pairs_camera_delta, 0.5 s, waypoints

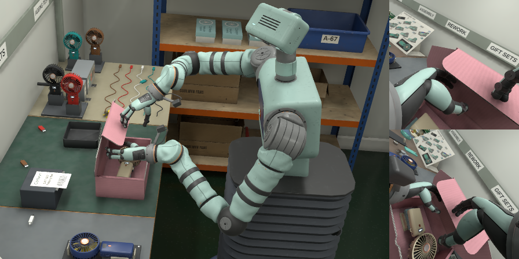R -200 -18 1789, -27 82 50, -87 2 -49, 58, tips 13 4 105, 18 74 106, 4 74 105. L -258 57 1761, -69 -24 68, 72 -33 62, 49, tips 13 -10 104, 18 -75 105, 3 -69 105. Base. Camera 1162, 7 -84 -53

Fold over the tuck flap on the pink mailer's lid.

R: position x=+33 y=-61 z=+31 rotation rx=-10.6 ry=+9.9 rz=+5.7 grip=+22 thumb thumb_x=+0 thumb_y=-14 thumb_z=-2 index index_x=+0 index_y=+15 index_z=-1 middle middle_x=-1 middle_y=+25 middle_z=-1 | L: position x=+16 y=+20 z=-43 rotation rx=-3.1 ry=-1.7 rz=-5.4 grip=+31 thumb thumb_x=+0 thumb_y=+20 thumb_z=-1 index index_x=+0 index_y=-14 index_z=-1 middle middle_x=+0 middle_y=-21 middle_z=+0 | base forward=+0 left=+0 turn_left=+0.0
